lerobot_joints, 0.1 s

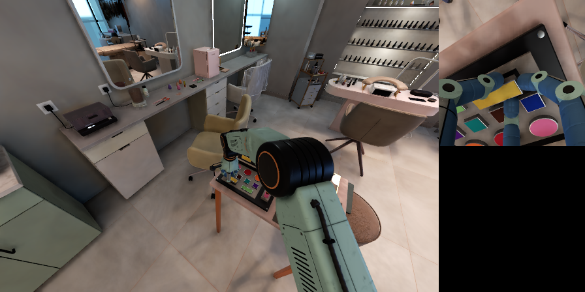R joints -33 47 75 -5 54 22, 494 327 38, -2 -2 -100, 97 23 -3, 20, tips 0 -19 146, 13 8 146, -17 9 146. Torso joints 287. Base. Camera 50 235 689, 69 22 -69, 31 -95 0
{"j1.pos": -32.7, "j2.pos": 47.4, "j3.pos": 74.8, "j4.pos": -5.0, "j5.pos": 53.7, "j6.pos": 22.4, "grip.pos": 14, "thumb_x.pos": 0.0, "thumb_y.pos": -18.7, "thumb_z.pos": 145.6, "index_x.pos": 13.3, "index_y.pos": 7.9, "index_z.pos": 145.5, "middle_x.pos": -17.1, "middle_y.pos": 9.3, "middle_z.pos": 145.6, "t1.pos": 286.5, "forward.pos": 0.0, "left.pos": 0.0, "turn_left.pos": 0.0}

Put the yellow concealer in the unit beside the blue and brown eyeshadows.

{"j1.pos": -33.0, "j2.pos": 47.8, "j3.pos": 74.5, "j4.pos": -5.8, "j5.pos": 53.5, "j6.pos": 21.8, "grip.pos": 3, "thumb_x.pos": -1.0, "thumb_y.pos": -10.4, "thumb_z.pos": 141.9, "index_x.pos": 13.0, "index_y.pos": 7.6, "index_z.pos": 144.9, "middle_x.pos": -9.2, "middle_y.pos": -0.3, "middle_z.pos": 140.2, "t1.pos": 286.5, "forward.pos": 0.0, "left.pos": 0.0, "turn_left.pos": 0.0}
